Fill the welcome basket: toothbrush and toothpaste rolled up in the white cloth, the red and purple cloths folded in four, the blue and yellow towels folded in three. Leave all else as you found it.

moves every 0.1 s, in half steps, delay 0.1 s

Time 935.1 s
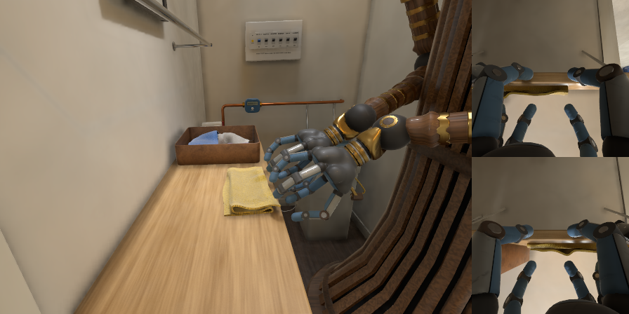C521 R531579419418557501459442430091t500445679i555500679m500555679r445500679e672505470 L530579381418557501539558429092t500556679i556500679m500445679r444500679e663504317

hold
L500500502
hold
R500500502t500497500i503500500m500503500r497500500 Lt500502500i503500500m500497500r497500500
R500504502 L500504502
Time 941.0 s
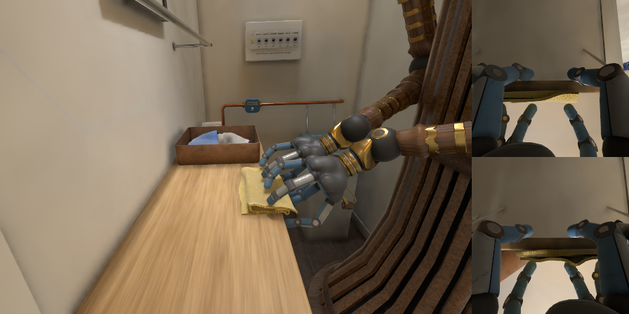C521 R527584419416554501461440430090t500445679i554500679m500554679r446500679e668507470 L527583382415553500537560429089t500555678i554500678m500447678r447500678e660507320

R502496500t500504500i497500500m500496500r503500500 L504496501r503500501
R502496500t500504501i497500501m500497501r503500501 L504496501500500502500t500495500i495500500m500505500r505500500
R504496501t500503501m500498501r501500501 Lt500497499i497500499m500503499r503500499
Rt500505500i496500500m500496500r504500500 L502498498t500494498i492500498m500508498r508500498
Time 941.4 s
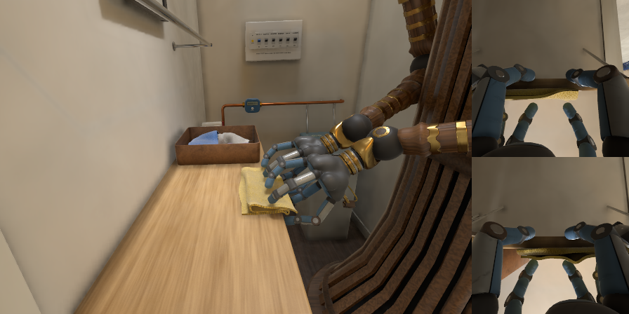C521 R528583419415553501461440430080t500450679i549500679m500550679r451500679e669506470 L527583382415553500537560429081t500551679i550500679m500450679r450500679e661506320

R502498500t500502500i498500500m500498500r502500500 Lt500495500i496500500m500504500r505500500
R502498500t500505498i493500498m500493498r507500498 L504498501i497500501m500503501
R504498501t500502500i498500500m500499500r502500500 Lt500497501i497500501m500503501r503500501
R504498501t500504500i496500500m500496500r504500500 L504498501t500496500i496500500m500504500r504500500
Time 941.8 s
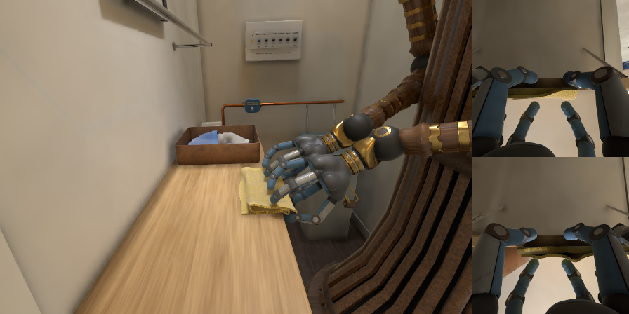C521 R528583419415553501461440430070t500455678i544500678m500544678r456500678e669506470 L528582382415552500537560429071t500545679i545500679m500455679r455500679e661506320

R504498501i497500501m500498501r503500501 Lt500495500i495500500m500505500r505500500
Rt500504501i496500501m500492501 L502498500t500495500i495500500m500505500r505500500
R502498500t500504500i496500500m500496500r504500500 L502498500t500495500i495500500m500505500r504500500
R504498501t500505500i495500500m500495500r505500500 L504498501t500495500i495500500m500505500r505500500
